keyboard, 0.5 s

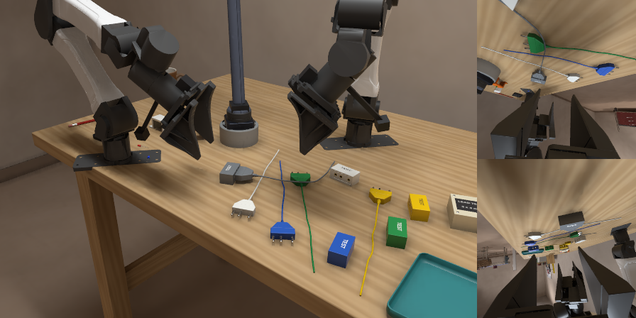R -74 354 758, 76 62 -21, 27 -1 96, 75. L 127 323 709, -61 79 7, -12 0 -99, 56. Camera 444, 0 45 89, 100 0 0

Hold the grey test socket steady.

R> a39 r36 s24 x1 L> x1
